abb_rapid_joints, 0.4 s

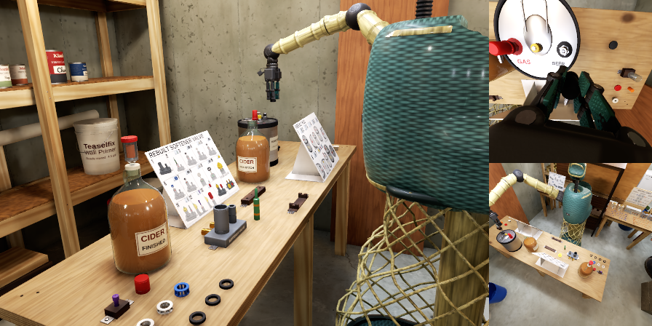R joints 132 40 19 69 -43 -71 6, 854 -565 363, -1 0 -100, -10 -99 0, 23. Torso joints 693. Base. Camera -129 1229 564, 53 -80 -27, -84 -54 -4
MoveAbsJ [132.3,39.5,19.3,68.9,-43.4,-71.3,6.3], vmax, fine, tool0;
g_MoveTo 23.3;
Set_torso [693.0];
Set_base [0.0,0.0,0.0];

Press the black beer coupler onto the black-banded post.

MoveAbsJ [126.0,38.7,23.4,64.6,-44.3,-70.0,-5.8], vmax, fine, tool0;
g_MoveTo 0.0;
